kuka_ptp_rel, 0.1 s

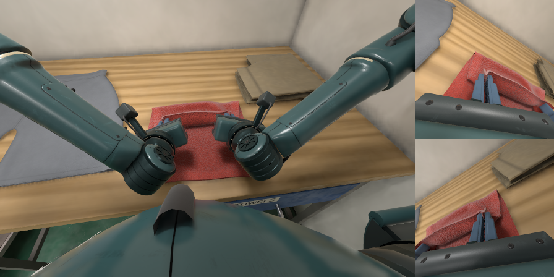R joints 106 29 -127 140 -162 94 141, 438 -117 855, 91 -1 -42, -13 -96 -25, 4. L joints 114 10 -129 134 -149 92 154, 438 57 854, 90 -1 -43, 11 -96 25, 5. Torso joints 253. Base. Head -8 50. Camera 106 -11 1176, 64 -9 -77, -14 -99 0

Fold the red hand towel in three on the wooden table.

R: PTP_REL {A1 0.01, A2 -0.06, A3 0.05, A4 0.01, A5 0.07, A6 0.05, A7 0.01}
R: GRIP(0.8)
L: GRIP(6.9)
